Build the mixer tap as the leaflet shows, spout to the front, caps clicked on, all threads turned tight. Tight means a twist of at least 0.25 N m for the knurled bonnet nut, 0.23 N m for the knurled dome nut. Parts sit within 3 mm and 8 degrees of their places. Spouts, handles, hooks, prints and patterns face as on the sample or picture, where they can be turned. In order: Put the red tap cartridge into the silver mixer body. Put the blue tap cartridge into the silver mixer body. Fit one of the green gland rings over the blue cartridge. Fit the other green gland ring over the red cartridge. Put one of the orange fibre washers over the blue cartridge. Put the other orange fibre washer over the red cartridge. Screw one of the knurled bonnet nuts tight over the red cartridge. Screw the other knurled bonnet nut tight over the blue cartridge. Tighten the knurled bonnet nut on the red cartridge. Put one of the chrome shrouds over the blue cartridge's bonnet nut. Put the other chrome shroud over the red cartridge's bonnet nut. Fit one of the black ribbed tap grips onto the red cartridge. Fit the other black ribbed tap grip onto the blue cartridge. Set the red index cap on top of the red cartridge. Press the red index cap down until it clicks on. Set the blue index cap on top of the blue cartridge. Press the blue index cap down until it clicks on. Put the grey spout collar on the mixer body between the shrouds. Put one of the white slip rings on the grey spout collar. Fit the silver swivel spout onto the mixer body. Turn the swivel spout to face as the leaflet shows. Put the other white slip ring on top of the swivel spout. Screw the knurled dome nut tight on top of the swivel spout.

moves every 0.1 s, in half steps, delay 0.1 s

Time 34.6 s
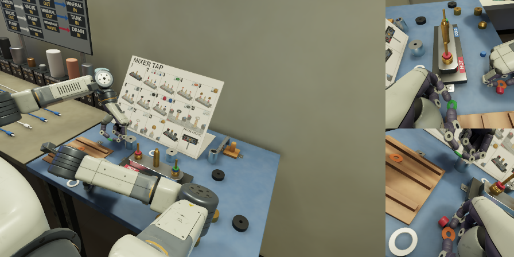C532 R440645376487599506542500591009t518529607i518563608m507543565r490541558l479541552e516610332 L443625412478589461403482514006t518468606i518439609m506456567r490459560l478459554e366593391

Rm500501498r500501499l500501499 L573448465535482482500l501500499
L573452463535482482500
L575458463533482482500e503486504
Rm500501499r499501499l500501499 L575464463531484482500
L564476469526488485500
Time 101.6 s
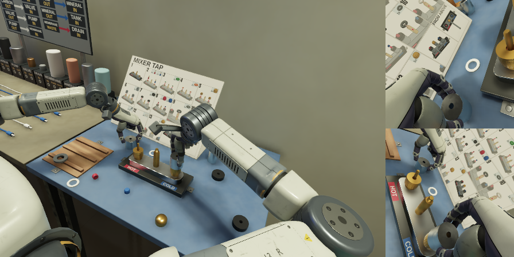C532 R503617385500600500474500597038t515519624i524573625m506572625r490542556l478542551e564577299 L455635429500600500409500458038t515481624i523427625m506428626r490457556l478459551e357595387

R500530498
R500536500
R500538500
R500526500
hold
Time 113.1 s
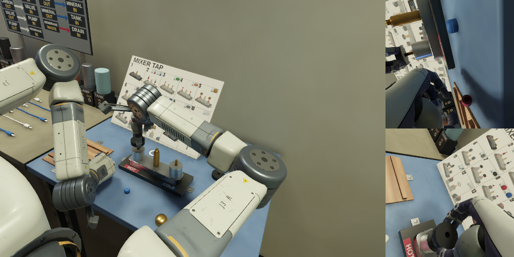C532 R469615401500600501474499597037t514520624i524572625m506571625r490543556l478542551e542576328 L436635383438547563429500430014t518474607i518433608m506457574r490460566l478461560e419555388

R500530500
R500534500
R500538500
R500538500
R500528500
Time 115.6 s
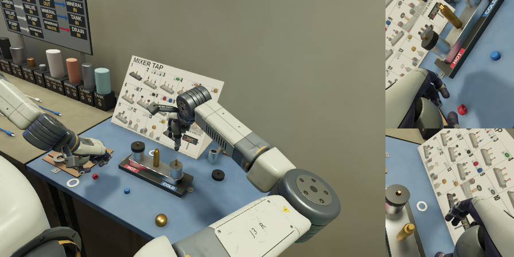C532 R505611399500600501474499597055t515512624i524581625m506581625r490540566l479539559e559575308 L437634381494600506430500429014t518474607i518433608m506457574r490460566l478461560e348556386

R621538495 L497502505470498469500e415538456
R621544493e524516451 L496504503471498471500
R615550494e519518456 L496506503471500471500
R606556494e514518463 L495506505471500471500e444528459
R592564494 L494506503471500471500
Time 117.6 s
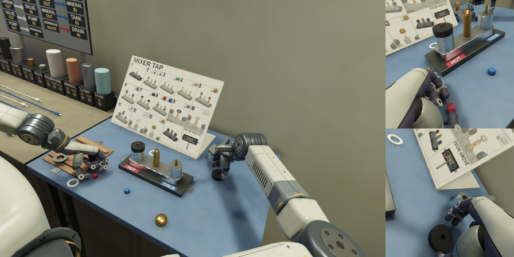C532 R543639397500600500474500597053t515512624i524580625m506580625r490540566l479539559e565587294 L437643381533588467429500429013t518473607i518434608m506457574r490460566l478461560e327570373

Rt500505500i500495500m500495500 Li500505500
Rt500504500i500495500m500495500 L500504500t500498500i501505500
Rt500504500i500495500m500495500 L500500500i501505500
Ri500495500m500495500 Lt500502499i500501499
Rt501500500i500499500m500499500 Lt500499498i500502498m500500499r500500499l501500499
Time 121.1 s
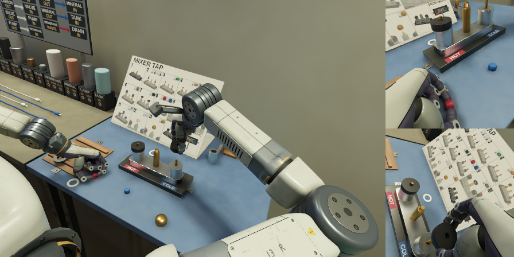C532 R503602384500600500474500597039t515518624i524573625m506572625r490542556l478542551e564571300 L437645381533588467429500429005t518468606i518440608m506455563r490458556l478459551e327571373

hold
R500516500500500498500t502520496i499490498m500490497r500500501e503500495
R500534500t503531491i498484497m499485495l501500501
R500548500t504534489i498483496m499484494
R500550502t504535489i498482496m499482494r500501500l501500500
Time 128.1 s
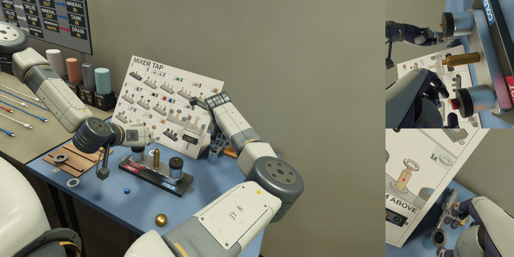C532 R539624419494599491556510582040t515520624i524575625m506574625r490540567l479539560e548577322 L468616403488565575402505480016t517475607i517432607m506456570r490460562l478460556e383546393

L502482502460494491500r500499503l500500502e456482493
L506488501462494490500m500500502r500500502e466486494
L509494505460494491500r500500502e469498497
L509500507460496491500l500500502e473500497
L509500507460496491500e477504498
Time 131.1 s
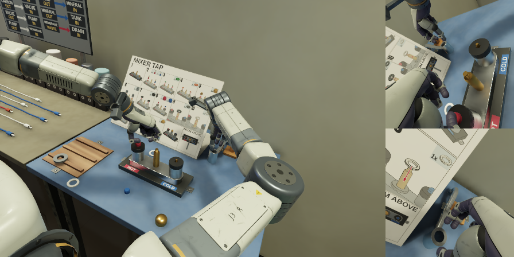C532 R539624419495599491556510582040t515520624i524575625m506574625r490540567l479539560e548577322 L473618402500600500406500467015t517474607i517432607m506457574r490460566l478460559e370550392

L497480480500498498500
L487484451500496498500e488480492
L481498426502494500500t498498497
L478520410502494500500t496497496
L477540404500494500500t496497496
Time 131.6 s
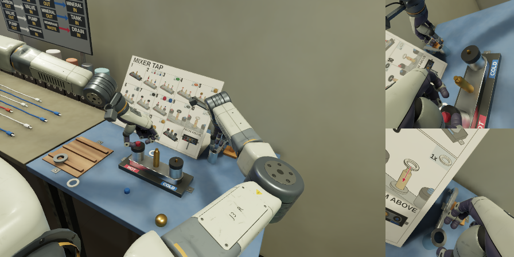C532 R539624419494599491556510582040t515520624i524575625m506574625r490540567l479539560e548577322 L471616390500600501407500464016t519475609i517432607m506457574r490460566l478460559e368547391

L478556408498494500500
L479566416498494500500
L484570432500494500500e521544515
L489568451500494500500e526544512
L495558472
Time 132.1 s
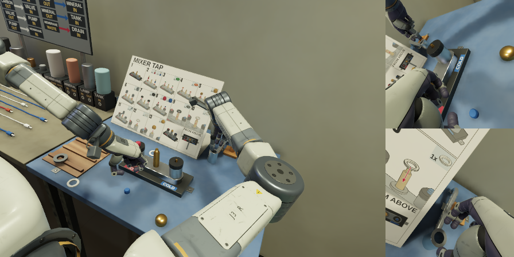C532 R539624419495599491556510582040t515520624i524575625m506574625r490540567l479539560e548576322 L466631372500600500409500459015t517474607i517432607m506457574r490460566l478460559e371556394

L498542488
L500522498
L500508500
hold
hold
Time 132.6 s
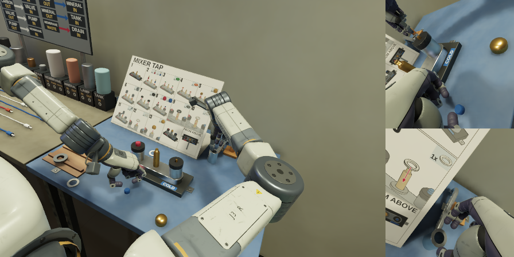C532 R539624419495599491556510582040t515520624i524575625m506574625r490540567l479539560e548577322 L466637370500600500409500458015t517474607i517432607m506457574r490460566l478460559e373560395

L500516500
L498532500
L498544500
L500542500t500496500i500504501
L500528500
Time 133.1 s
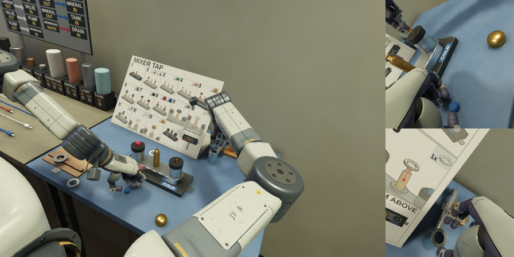C532 R539624419495599491556510582040t515520624i524575625m506574625r490540567l479539560e548577322 L466644370500600500409500458014t517474607i517433608m506457574r490460566l478460559e373566395

L500514500i500505500
Lt501498500i501505500
Lt501498500i501505500
Lt500498499i500505500
Lt500501499i500501499
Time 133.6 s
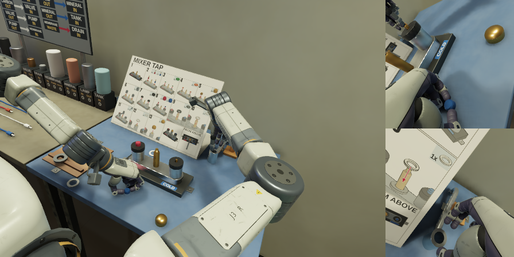C532 R539624419495599491556510582040t515520624i524575625m506574625r490540567l479539560e548577322 L466645370500600500409500458006t518470607i518439608m506457574r490460566l478460559e373567395

Lt500499498i500502498m500500499r500500499
Lt500496498i501504498m500500497r500500497l501500498
Lt500494498i501505498
L500492500t500496498m500500497r500500497l501499497
L500480500t500495498i501507497m500500497r500500497
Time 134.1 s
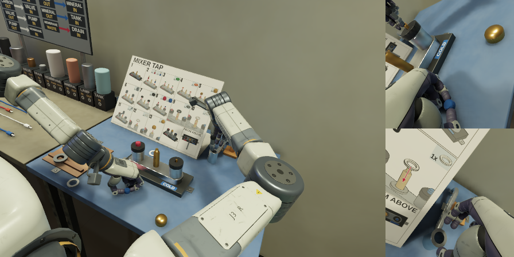C532 R539624419494599491556510582040t515520624i524575625m506574625r490540567l479539560e548577322 L466645370500600500409500458005t518468606i518440608m507456571r490460563l479460557e373567395

L506462501m500500497r500500497l500500498e502462500
L513446506m500500497r500500497l500500498e511452496
L528432511
L546426516m500500497r500500497l500499498
L561424524
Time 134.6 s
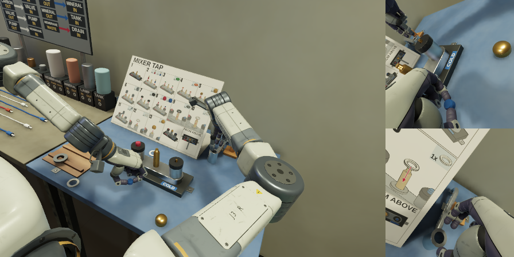C532 R539624419495599491556510582040t515520624i524575625m506574625r490540567l479539560e548577322 L471632372500600500409500458005t518468606i518440608m507456567r490460559l479459554e376557395

L576424529m500500497r500499498l500499498
L585426534
L591432535e571454488
L591442535m500499499r499499499l500500499e571466488
L589452535
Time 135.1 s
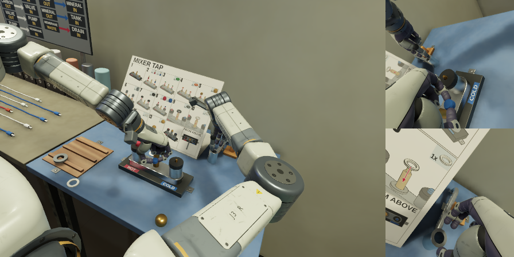C532 R539624419495599491556510582040t515520624i524575625m506574625r490540567l479539560e548577322 L491615380500600500409500458005t518468606i518440608m507456564r490459557l478458552e391545393

L577472531
L555496523m500499499r500498499
L531510513
L513508506
hold
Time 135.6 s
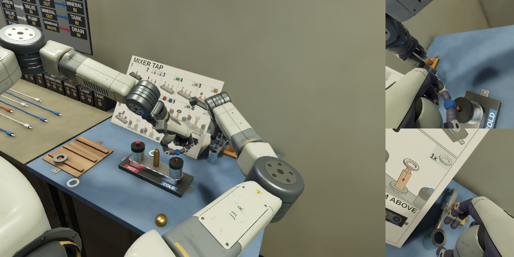C532 R539624419495599491556510582040t515520624i524575625m506574625r490540567l479539560e548577322 L503613385500600500409500459005t518468606i518440608m507455562r490457556l478458551e400546392

hold
L498514500502500498500
L498526500503500495500
L498532498
L500526498501500496500
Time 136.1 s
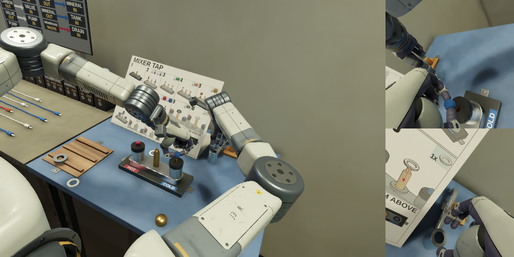C532 R539624419494599491556510582040t515520624i524575625m506574625r490540567l479539560e548577322 L503617385502600501409502458005t518468606i518440608m507455562r490457556l478458551e400549392

L500524498
L500522500e500508502
Le504500499
L500506500
hold
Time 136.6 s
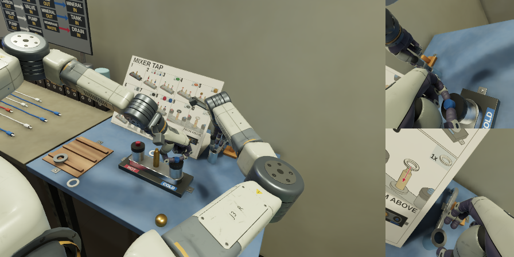C532 R539624419494599491556510582040t515520624i524575625m506574625r490540567l479539560e548576322 L503621385503600501409503458005t518468606i518440608m507455562r490457556l478458551e401550393

hold
L500498500t500498499i501504498
Lt500501500i500501500
Lt500502500i500498500
L500496500t500504500i499496500
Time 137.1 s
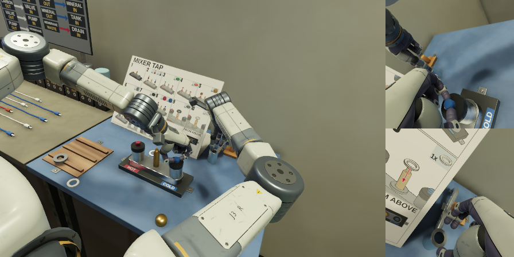C532 R539624419494599491556510582040t515520624i524575625m506574625r490540567l479539560e548577322 L503620385503600501409503458007t518469606i518439608m507455562r490457556l478458551e400550393

L500482500t499506500i499493499m500501503r500501502l500501501
L500468500m500501506r500500504l500501504
L509472505500500502500t500502500r500501504l500501503
L519488507499498504500i500499500m500500506r500502506l501501505
L526498510m500500506r500502505
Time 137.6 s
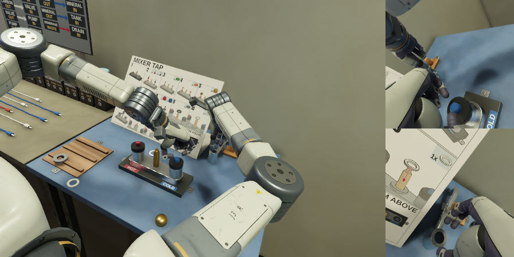C532 R539624419495599491556510582040t515520624i524575625m506574625r490540567l479539560e548577322 L504616385502600501409502458015t517474606i517432607m507456569r490458561l478460555e402548392

L526502508497500505500m500501505r500501504l500500503
L517508505498500502500r500500502l500500502
L507516503r500500502
L500520500
L500522500l501500501
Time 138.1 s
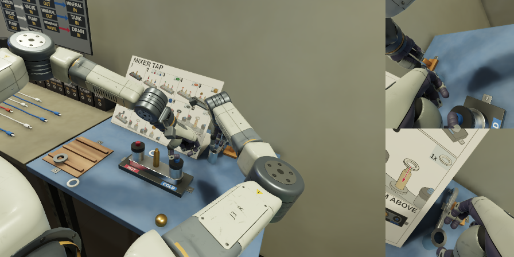C532 R539624419495599491556510582040t515520624i524575625m506574625r490540567l479539560e548576322 L507618387500600500409500458014t517473606i517432608m507457574r490460566l478460559e405550391

L500526500t500500501
L500532502t500501502l500501501e502510502
L500536502e506512501
L503542504e506514501
L503542506
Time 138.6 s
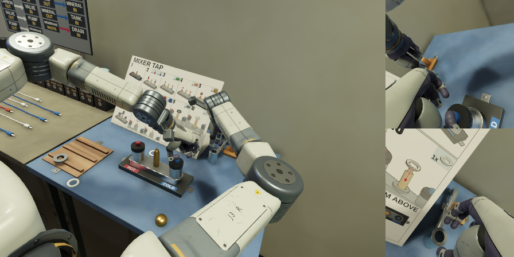C532 R538623418495600491556510582040t515520624i524575625m506574625r490540567l479539560e548577322 L507619386501600501409501458012t515472602i517432608m507457574r490460566l478461560e406550391

Lt503503505
Lt503504506
Lt503505507
Lt503505508
L503530506t504505508
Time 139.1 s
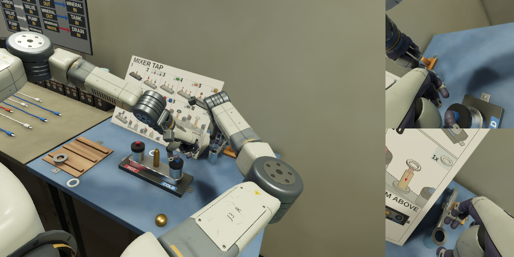C532 R538623418495600491556510582040t515520624i524575625m506574625r490540567l479539560e548577322 L507619386500600501409501458013t516472602i517432608m507457574r490460566l478461560e406550391

L503512506t504506508
L503496506t504506508
L503484504t504506508
L498472500
L498462498
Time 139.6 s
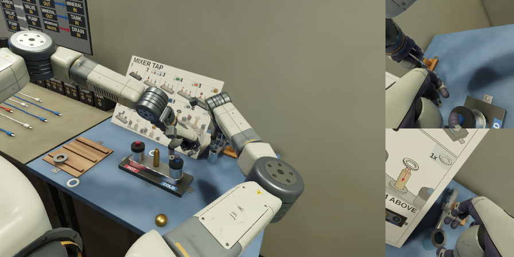C532 R539624419494599491556511582040t515520624i524575625m506574625r490540567l479539560e548577322 L508616387500600500409500458018t520478612i517432608m507457574r490460566l478461560e405548391

L498466498t499498497
L500482500t497496495
Lt497496495
hold
hold
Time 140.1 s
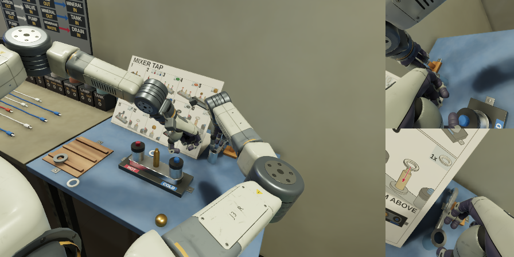C532 R539624419494599491556510582040t515520624i524575625m506574625r490540567l479539560e548577322 L507611387500600500409500458015t517474607i517432608m507457574r490460566l478461560e404547391

hold
Lt500502504i500497506m499500505
Lt501512513i500485515m499495523
Lt500526517i502472517m498472544
Lt499533512i503471510m499448544
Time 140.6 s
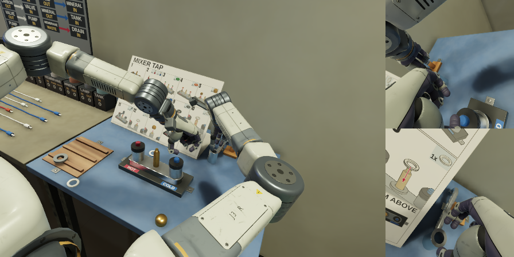C532 R539624419494599491556510582040t515520624i524575625m506574625r490540567l479539560e548577322 L507611387500600500409500458037t518486620i517416623m505452599r490460566l478461560e404547391

Lt499525504i506479502m500449527
Lt498513499i505490498m503464507
Lt498505499m502482500
hold
hold
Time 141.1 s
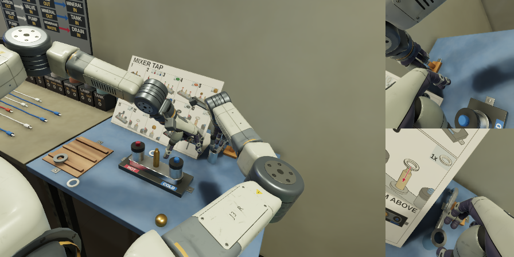C532 R539624419494599491556510582040t515520624i524575625m506574625r490540567l479539560e548577322 L507611387500600500409500458096t515512623i523398626m506395625r490460566l478461560e404547391

hold
hold
hold
hold
hold
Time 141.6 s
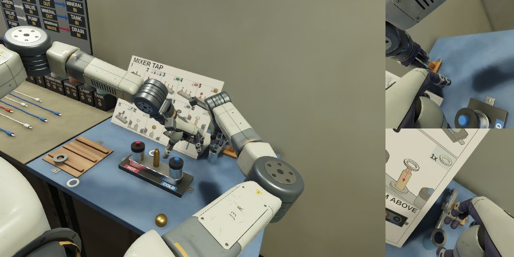C532 R539624419494599491556510582040t515520624i524575625m506574625r490540567l479539560e548577322 L507611387500600500409500458096t515512623i523398626m506394625r490460566l478461560e404547391

R500516498500502498500 L492484501t500492501i501502500m500505500
R498532498497502496500 L478468502t500484501i501509500m500512500e475476498
R498542498 L446462505t500485501m500512500e443470502
R498538498t500505500i500496500m500495500 L414472509t500488500m500512500e414478507
R500528498500500498500 L388484511t500489500i500507499m500512500e390492509
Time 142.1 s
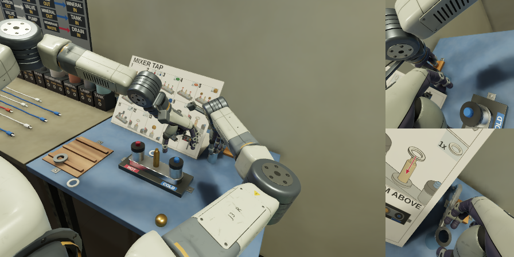C532 R539631419496599490557511582038t515520624i524574625m506573625r490540567l479539560e548579322 L499606388500600501409501458073t515496624i524408626m506407625r490460566l478461560e395542391

R498514500t500505500i500496500m500495500 L380494513t500493500i500510500m500512500e381496503
Rt500499500i500496500m500495500 L376502513t500494500i500511500m500505500
Ri500496500m500495500 L376508512i500504500m500504500
Rt501507499i500498500m500498499r500500499 L378510511t501500500i500499500m500501500
Rt502523494i499493498m500493497r500500497l500500498 L376514512t500491499i499503499m500506499r500500499l501499499e373520471
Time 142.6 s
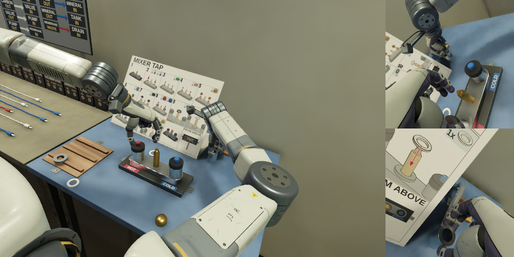C532 R539633419497599490557510582031t515522624i524568625m506567625r490540566l479539560e548580322 L469606390501600501409501458054t515487624i524418626m506418625r490460566l478461560e365544390

Rt504536487i498487496m499488494l501500497 L378518513t500501500i500500499m500501500r500501500l501500500
Rt504536485i498483494m499484493r500500497 L378520513t500490499i500506499m500505499r500500499l501500499
Rt504535486i498480494m499483493r500500497l501501497 L378524513t500504500i500500501m500498500r500500501l500500501
Rr500500497 L378524511
R500500500i497480494r500500497l500500498 L380528511
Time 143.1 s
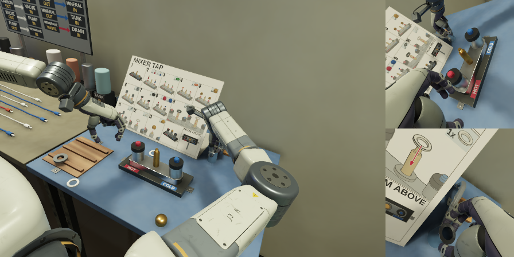C532 R539633419497599490557510582026t514527624i525569625m505566624r490540562l479540556e548580322 L440611393501600501409501458049t515484624i523420626m506420625r490460566l479461560e335554378

Rr500500497l500500498 L380530513m500499501
L382536512
Rr500501497l500501498 L384540512
L392546511
L404550511
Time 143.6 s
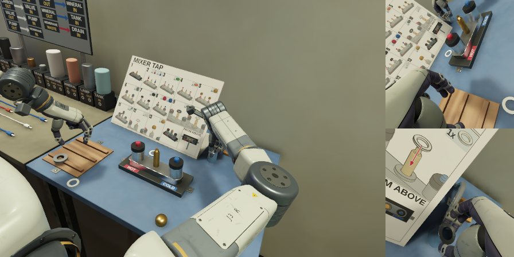C532 R539633419497599490557510582026t514527624i524569625m505566624r490541558l479541553e548580322 L412619395501600500409501458053t515487624i523419626m506419626r490460567l479461560e313568355

Rr500501499l500501498 L432550508
L460546505
L482530503
Rr499501499
hold
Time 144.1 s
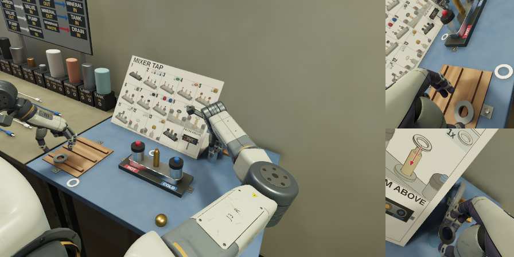C532 R539633419497599490557510582026t514527624i524569625m505566624r490542557l478542551e548580322 L402628396500600500409501458053t515487624i523419626m506419626r490460567l479461560e308572347

hold
hold
hold
L502500500
hold
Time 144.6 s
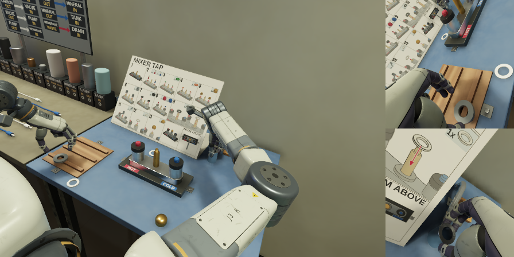C532 R539633419497599490557510582026t514527624i524569625m505566624r490542556l478542551e548580322 L402628396500600500409500458053t515487624i523419626m506419626r490460567l479461560e308572347

hold
hold
L498516500
L498532500498502500500
L498544500
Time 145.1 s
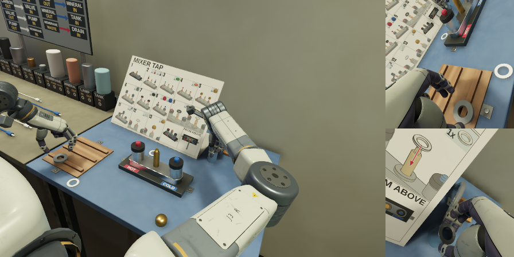C532 R539633419497599490557510582026t514527624i524569625m505566624r490542556l478542551e548580322 L402631396500600500409500458053t515487624i523419626m506419626r490460567l479461560e308572348

L498542500t500495501i500505500m500505500
L498530500
L500514500t500495500i500506499m500505499
Lt500495500i500507500m500505500
Lt500496500i500506500m500505500
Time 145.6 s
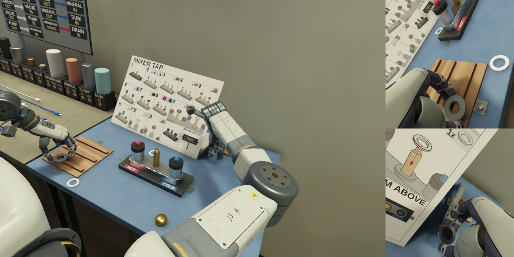C532 R539633419497599490557510582026t514527624i524569625m505566624r490542556l478542551e548580322 L401637396500600499409500459041t515482625i523426626m506425625r490460567l479461560e309571349

Lt500501500i501500500m500505500
Lm500505500
Lt500495499i500504499m500501499r500500499l500500499
Lt500489498i499507499m500501499r500500498l500500498
Lt501485498i499509499m500503499r500500497l501500497
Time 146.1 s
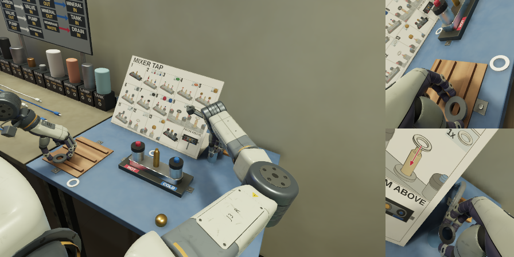C532 R539633419497599490557510582026t514527624i524569625m505566624r490542556l478542551e548580322 L402637396500600499409500459038t515482624i524428625m506428625r490460566l478461559e309571349

Lt501486498m500505499r500500497
Ri497479493m501485494r500501499 Lr500500497l501499497
L500502500r500500497
Lr500500497l500500498
Lr500500497l500500498
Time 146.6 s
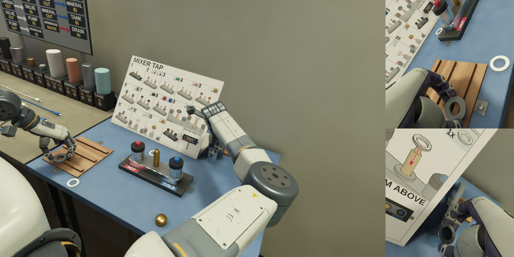C532 R539633419497599490557510582026t515527624i524569625m506566625r490543556l478542551e548580322 L402637396500600499409500459037t515480624i524429626m506429625r490460561l479460555e309571349

L500500500
L500488500r500499497l500499498
L506472501
L524460500t502489498i499507498l500499498
L546456498t502492499i499505499m500503499r499499499
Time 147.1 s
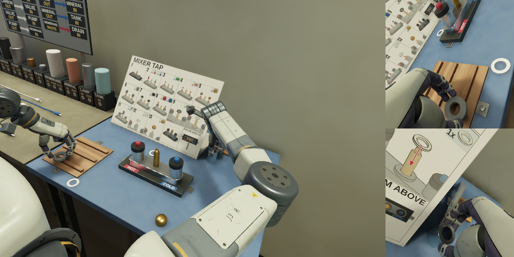C532 R539633419497599490557510582026t515527624i524569625m506566625r490543556l478542551e547580322 L403632396500600499409500458036t515480624i524429626m506429625r490459558l479459552e309571349

L570456496r499499500l500500501
Re500502500 L587454497e550460577
L601454495t500495499i500504500m500503500r500500501e566448588
L605454496t499499501m500503501r500502508l501502507e578440588
Re500494502 L574472495t499499501i500503501m500503501e557464559
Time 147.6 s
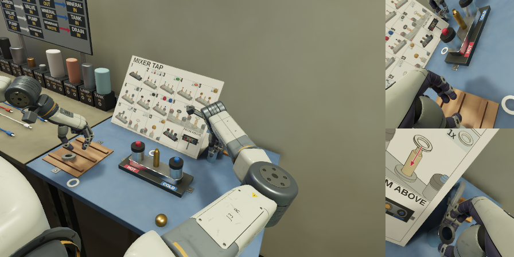C532 R539633419497599490557510582026t515527624i524569625m507566625r490543556l478542551e547580322 L424621395500600499409500459022t516471623i523436625m506433625r490459560l478460555e322562367

L534486498t499499501i500504501m500504501
Lt499496500i500504500m500505500
Lt500496500i500506500m500505500
Lt500495500i500506500m500506500
Lt500496500i500506500m500505500
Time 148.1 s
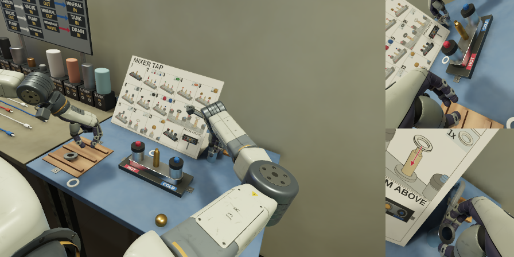C532 R539633419497599490557510582026t515527624i524569625m507566625r490543556l478542551e548580322 L428620395500600499409500458011t515467624i523442626m506440626r490460566l479461560e325560371

Lt500496500i500507500m500506500
L500500500t500496500m500506500
Lt500503500i500498500m500495500
L492498503498506500500t500516500i500484499m500481500
L483498507496512501500t500523500i501474500m500476500
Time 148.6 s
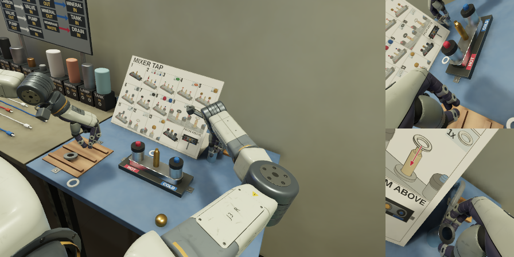C532 R539633419497599490557510582026t515527624i524569625m507566625r490543556l478542551e548580322 L428620395500600499409500459012t515468625i523444627m507439626r490460566l479461560e325560370

L474502513494524499500i500477499m500481500
L470510513492530499500i500485499
L468516516491536497500
L468518516489538498500
L468518516489538498500
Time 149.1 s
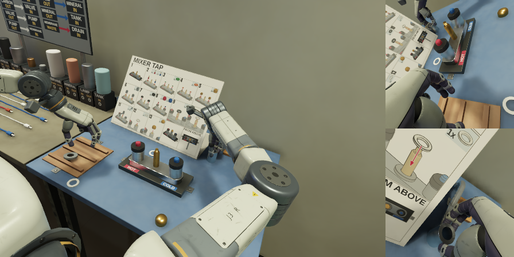C532 R539633419497599490557510582026t515527624i524569625m507566625r490543556l478542551e548580322 L421622398500600492401499483051t515487624i524420626m507420626r490460566l479461560e322563368

L468516514492538499500i500499500
L468518514492538499500
L468518514490538500500
L470520513489536498500
L470520513491536497500e520498519
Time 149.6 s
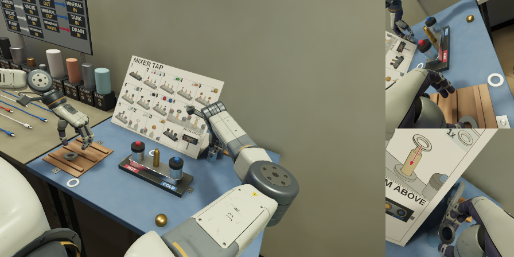C532 R539633419497599490557510582026t515527624i524569625m507566625r490543556l478542551e548580322 L413626401498599484401500514052t515487624i524420626m507420626r490460566l479461560e324565370

L474520513492534499500
L478520512494528499500
L487516506496516499500
L494508501498506500500
hold
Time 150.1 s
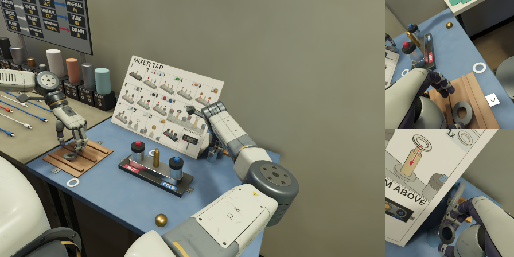C532 R539633419497599490557510582026t515527624i524569625m507566625r490543556l478542551e548580322 L408630403496598480405502532052t515487624i524420626m507420626r490460566l479461560e328565374

L500500500
hold
hold
hold
L498500500
